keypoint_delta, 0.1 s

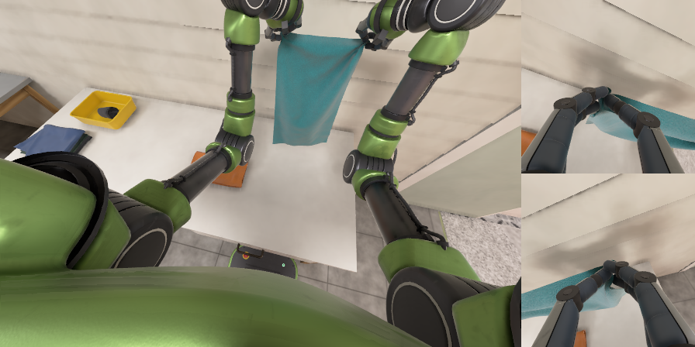R 302 249 569, 15 65 74, 91 20 -35, 0, tips 0 -4 146, 12 2 147, -12 11 146. L 71 249 615, 15 66 74, 98 -20 -2, 0, tips 0 3 145, 12 -9 148, -12 -18 145. Base. Camera 1610, 0 88 48, 100 0 0

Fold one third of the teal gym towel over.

R500500500t500510495i500492497m500493498 L500500500t500492496i500512496m500500500 B500500500
